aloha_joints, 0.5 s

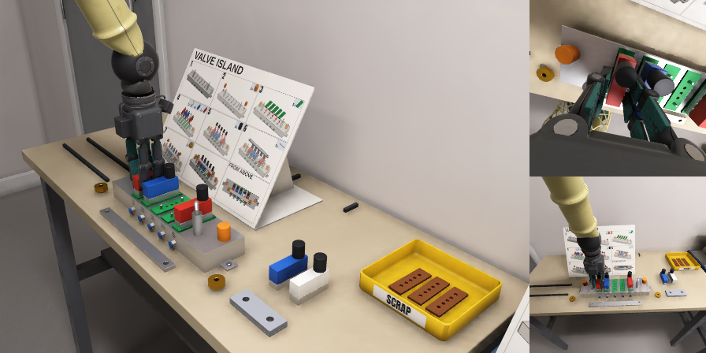R joints 151 -5 -1 127 12 -25 -2, 581 -210 86, -1 0 -100, -14 -99 0, 29. Torso joints 606. Camera 17 -1045 570, 66 60 -45, 67 -74 0
[2.635, -0.081, -0.024, 2.216, 0.207, -0.433, -0.031, 0.25, 0.606]

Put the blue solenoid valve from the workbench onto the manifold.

[2.708, -0.087, -0.031, 2.211, 0.198, -0.511, -0.025, 0.25, 0.606]
